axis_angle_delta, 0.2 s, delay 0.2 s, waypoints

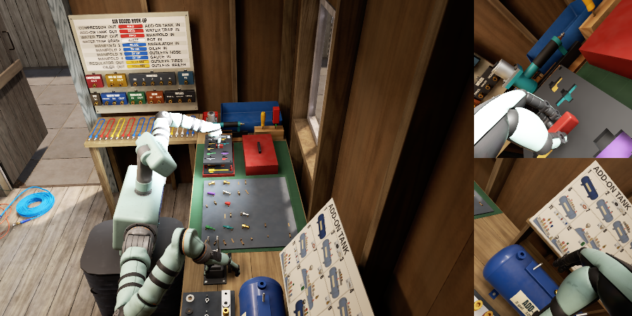R 387 -397 360, 0 0 -100, 100 0 0, 81, tips 13 -10 103, 18 89 104, 3 90 105. L 379 680 108, 0 0 -100, -3 -100 0, 8, tips 13 -29 104, 21 -50 106, 5 -50 105. Base. Camera 420 -1111 1359, 3 80 -60, 100 -6 -2

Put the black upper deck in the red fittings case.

right position: 0.0 0.0 0.0; thumb: 0.0 0.0 0.0; index: 0.0 0.0 0.0
left position: 0.0 -0.2 0.1; rotation: -0.12 0.04 0.99 0.7; gripper: 0.0; thumb: 0.3 -2.1 -0.9; index: -0.2 1.1 -0.4; middle: -0.1 1.0 -0.5
base: 0.0 0.0 0.0
